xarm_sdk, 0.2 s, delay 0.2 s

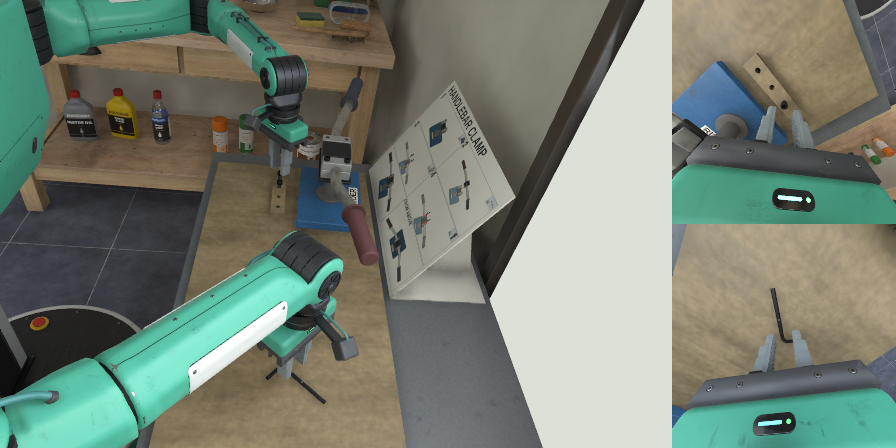R 622 -277 56, -1 -1 -100, -66 -75 1, 25. L 579 192 88, 1 0 -100, -68 74 -1, 24. Base. Camera 588 -690 699, 11 75 -65, 99 -4 13
right.set_servo_cartesian([621.8, -277.4, 56.5, 179.5, 0.1, -41.5])
right.set_gripper_position(193)
left.set_servo_cartesian([579.3, 191.6, 87.7, -179.7, 0.7, -137.4])
left.set_gripper_position(187)
base.move(0.0, 0.0, 0.0)

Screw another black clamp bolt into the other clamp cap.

right.set_servo_cartesian([621.8, -277.4, 56.6, 179.5, 0.1, -41.5])
left.set_servo_cartesian([579.2, 191.3, 81.4, -179.7, 0.7, -137.3])
base.move(0.2, 0.0, 0.0)
